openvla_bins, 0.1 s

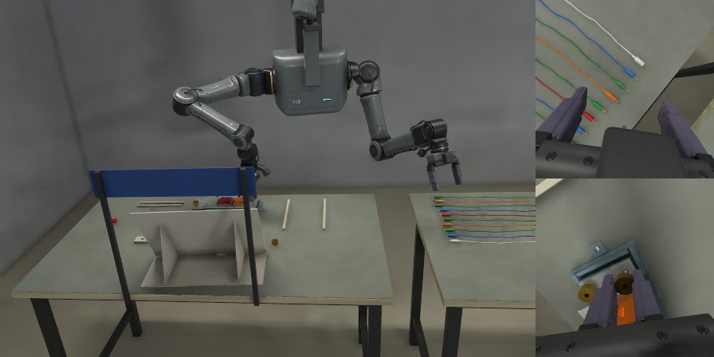R -67 79 2011, 7 91 41, -39 40 -83, 23. L 662 22 1740, 22 97 1, -93 21 -31, 94. Base. Camera 958, -7 -91 -40

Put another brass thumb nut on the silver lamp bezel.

128 129 129 128 128 128 39 128 128 128 128 128 128 255 128 128 128
